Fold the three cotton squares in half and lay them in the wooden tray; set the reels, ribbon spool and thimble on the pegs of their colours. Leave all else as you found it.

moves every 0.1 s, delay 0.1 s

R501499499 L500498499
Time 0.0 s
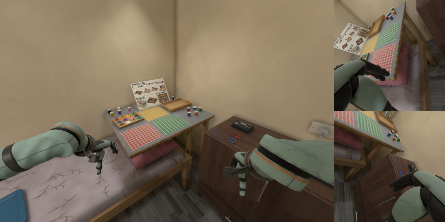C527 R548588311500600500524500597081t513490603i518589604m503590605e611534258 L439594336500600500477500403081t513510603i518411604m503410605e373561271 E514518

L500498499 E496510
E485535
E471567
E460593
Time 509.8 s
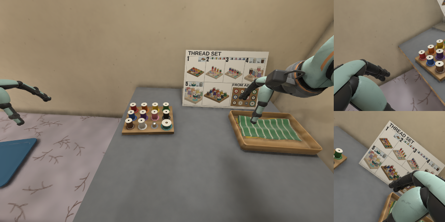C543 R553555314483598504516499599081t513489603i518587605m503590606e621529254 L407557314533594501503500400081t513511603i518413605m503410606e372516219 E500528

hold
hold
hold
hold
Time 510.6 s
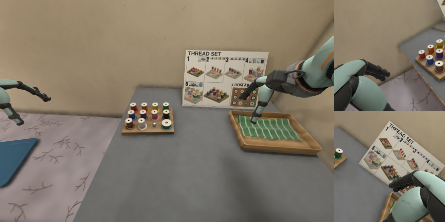C543 R553555314483598504516499599081t513489603i518587605m503590606e621529254 L406557314533594501503499400081t513511603i518413605m503410606e372516219 E500528

hold
hold
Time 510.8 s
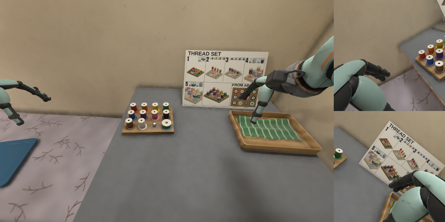C543 R553555314483598504516499599081t513489603i518587605m503590606e621529254 L406557314533594501503499400081t513511603i518413605m503410606e372516219 E500528

hold
hold
hold
hold
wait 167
done
